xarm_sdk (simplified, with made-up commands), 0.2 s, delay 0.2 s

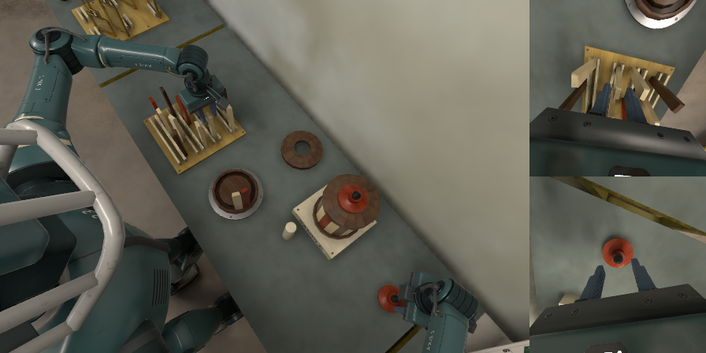R 548 -392 74, 0 0 -100, -84 -54 0, 47. L 420 322 141, 0 0 -100, -100 0 0, 26. Base. Camera 256 -169 871, 24 30 -93, 81 -58 2
right.set_servo_cartesian([548.2, -392.1, 73.7, 180.0, 0.3, -57.1])
right.set_gripper_position(364)
left.set_servo_cartesian([419.5, 321.7, 140.5, -179.8, -0.1, -90.2])
left.set_gripper_position(204)
base.move(0.0, 0.0, 0.0)

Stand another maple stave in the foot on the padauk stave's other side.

left.set_servo_cartesian([420.4, 322.2, 135.4, -179.9, -0.1, -90.2])
left.set_gripper_position(3)
